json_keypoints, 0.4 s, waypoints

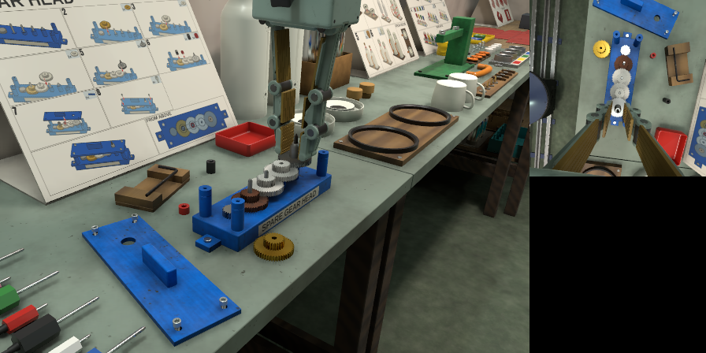R 816 218 86, 0 0 -100, 100 2 0, 27. Base. Camera 464 774 331, 53 -73 -42, -80 -60 4
{"arm": {"points": [815.8, 218.4, 206.4, 792.2, 217.8, 86.4, 839.5, 218.9, 86.4]}, "base": [0.0, 0.0, 0.000]}

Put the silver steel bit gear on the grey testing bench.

{"arm": {"points": [815.8, 218.4, 207.0, 801.5, 218.0, 87.0, 829.8, 218.5, 86.9]}, "base": [0.0, 0.1, 0.000]}
